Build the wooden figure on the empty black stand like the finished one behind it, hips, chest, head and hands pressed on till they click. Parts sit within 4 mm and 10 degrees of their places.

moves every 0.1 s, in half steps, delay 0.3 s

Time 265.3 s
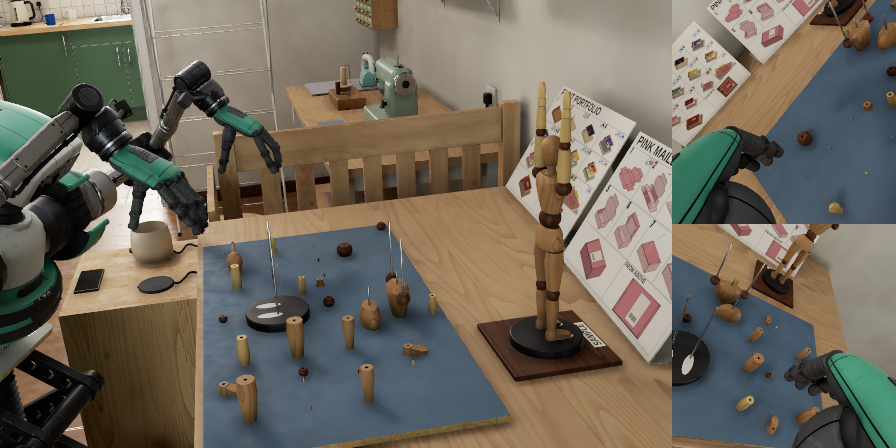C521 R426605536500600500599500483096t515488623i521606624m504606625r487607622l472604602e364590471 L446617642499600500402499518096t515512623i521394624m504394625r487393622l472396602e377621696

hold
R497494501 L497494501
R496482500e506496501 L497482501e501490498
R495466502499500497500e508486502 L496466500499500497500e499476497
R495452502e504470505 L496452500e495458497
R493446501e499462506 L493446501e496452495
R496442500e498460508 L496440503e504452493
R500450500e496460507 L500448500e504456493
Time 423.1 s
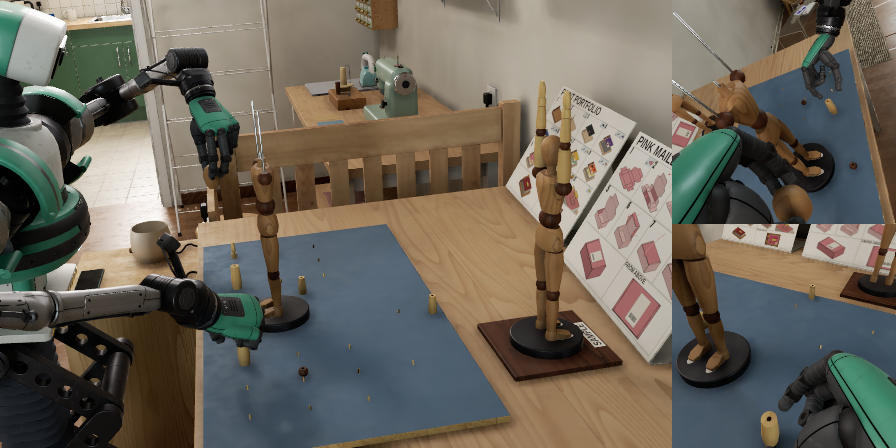C521 R451650523480581555594501534021t515522624i516571625m506543574r490540566l479539560e391582423 L435598594494600496439500579025t515473624i523434625m505433625r490457556l478458551e374579674

L536410444498472499500e579442453
L545418445500474500500e574440446
L555432448500474500500
L562456451500478500500
L565482458499484497500
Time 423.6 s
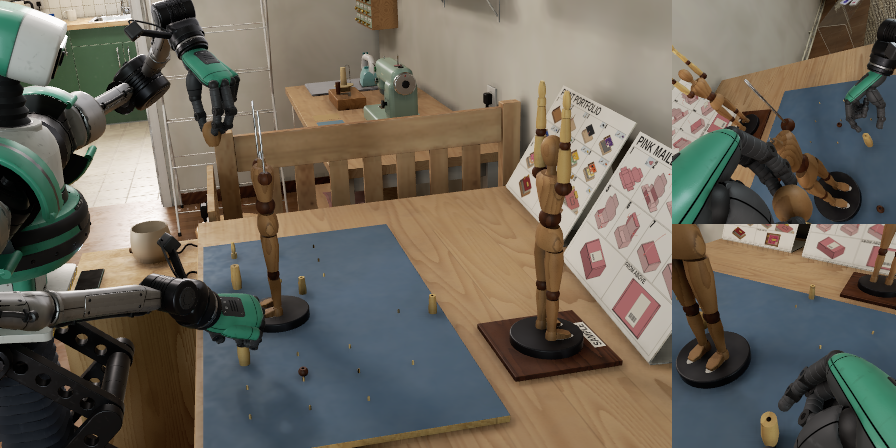C521 R451650523480581555594501534021t515522624i516571625m506543574r490540566l479539560e391582423 L442574580495600495422500563025t515473624i523434625m505433625r490457556l478458551e395566664

L562514465499490497500
L554538470498494499500
L543546478
L530540486
L515524492501500498500
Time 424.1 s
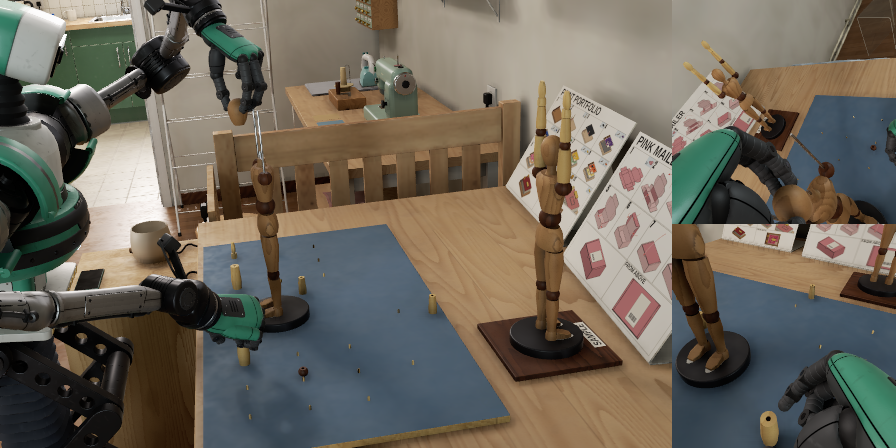C521 R451650523480581555594501534021t515522624i516571625m506543574r490540566l479539560e391582423 L458569569496600494414499551025t515473624i523434625m505433625r490457556l478458551e407561652

hold
L498502499t504460481i498523491
hold
hold
L499504502
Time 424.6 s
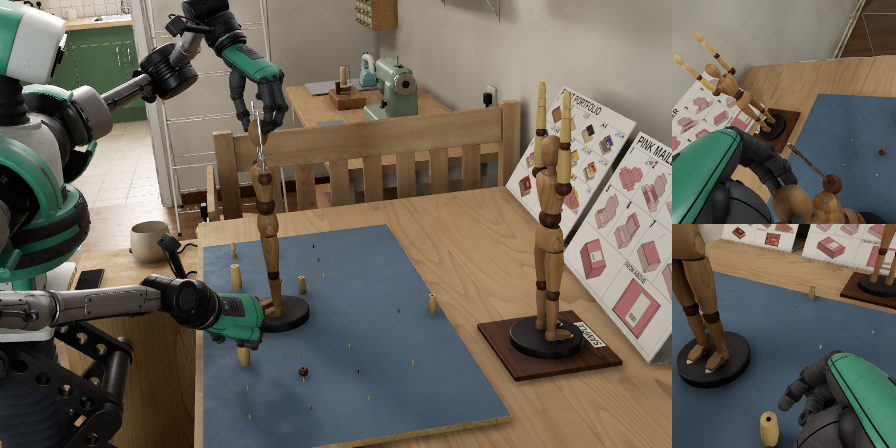C521 R451650523480581555594501534021t515522624i516571625m506543574r490540566l479539560e391582423 L463576566496600494414499550025t515473624i523434625m505433625r490457556l478458551e409563651

L499510502
L499514502
L499514502
L500514500t508460482
L500512500
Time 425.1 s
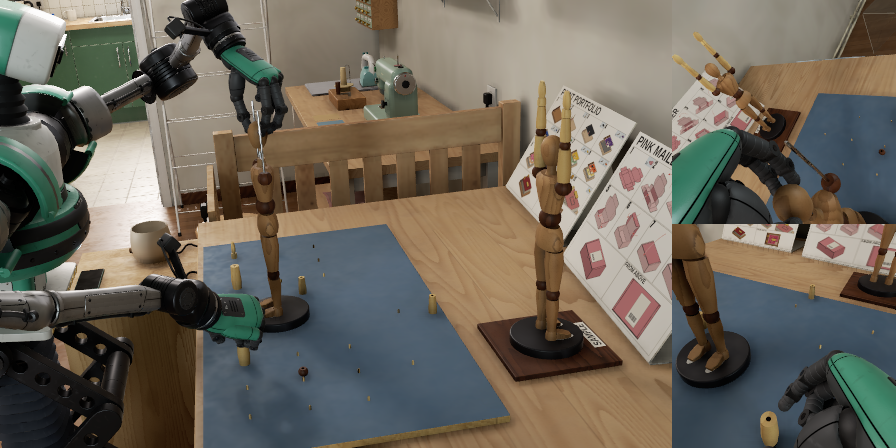C521 R451650523480581555594501534021t515522624i516571625m506543574r490540566l479539560e391582423 L463577566496600494414500550023t512472623i526435625m505433625r490457556l478458551e409564652

L500512500
L500516500
L498518499t509460481i494523491
L498524499
L498528499
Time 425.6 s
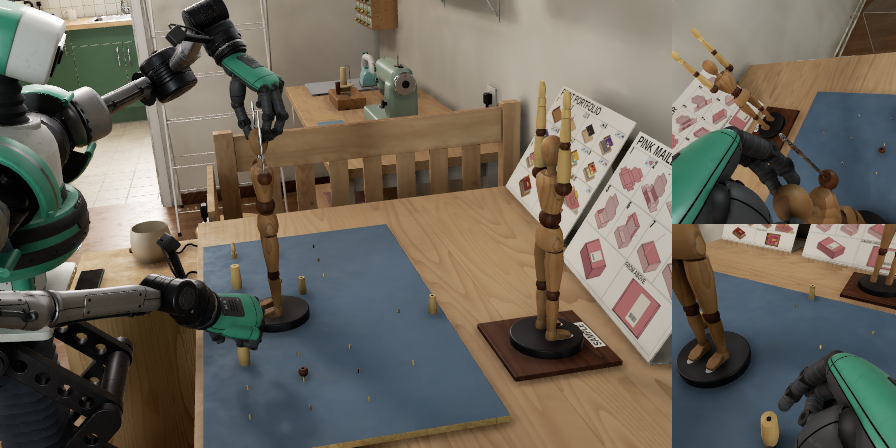C521 R451650523480581555594501534021t515522624i516571625m506543574r490540566l479539560e391582423 L463580566497600494414500550023t512472623i526435625m505433625r490457556l478458551e408566652

L500532500
L500528500t507460481i496521492e497506505
Le495500504
hold
L501524498
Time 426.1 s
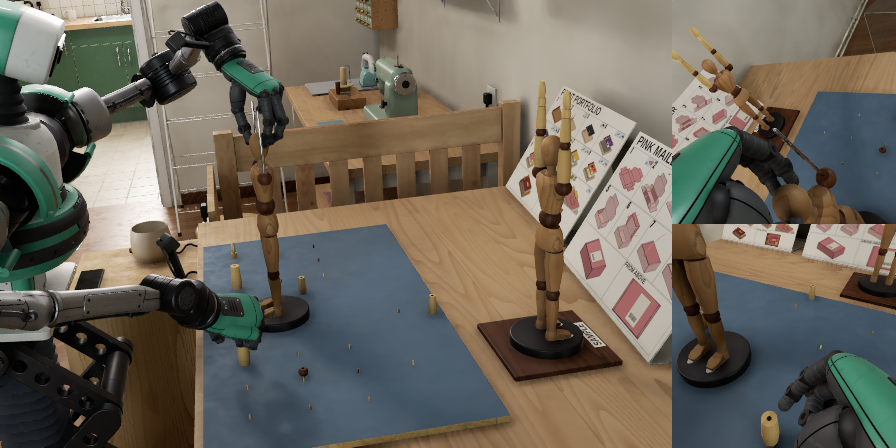C521 R451650523480581555594500534021t515522624i516571625m506543574r490540566l479539560e391582423 L463582566498600494414501550024t513473623i525434625m505434624r490457556l478458551e408566653

L500516500
L500508500
L500506500
hold
hold
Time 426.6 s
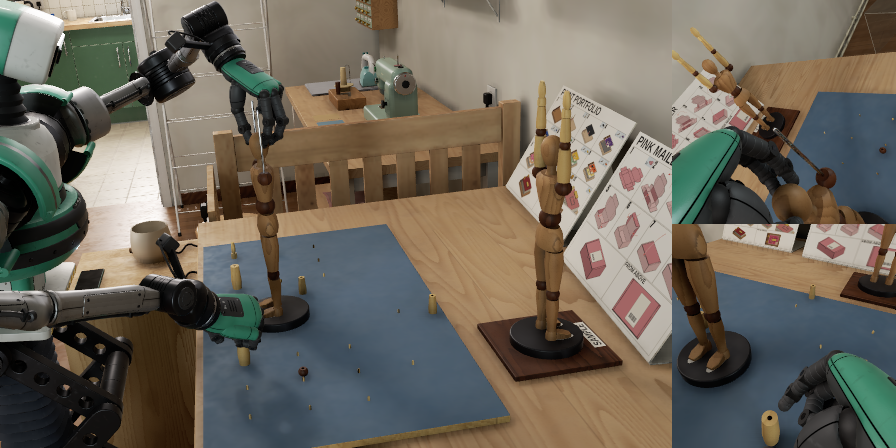C521 R451650523480581555594501534021t515522624i516571625m506543574r490540566l479539560e391582423 L463582566497600494413501550024t513472623i525434625m505433624r490457556l478458551e408565653

Lt506463483i496520493m500518492
L500506500t505470489i496516495m501515495l500499499
L502500501t504478493i497512496m501511496r500500499
L504494502t503486497i497508498m501507498
L502490501t503489498i498506499m501505499
L502488501t502492498i498505499m500504499
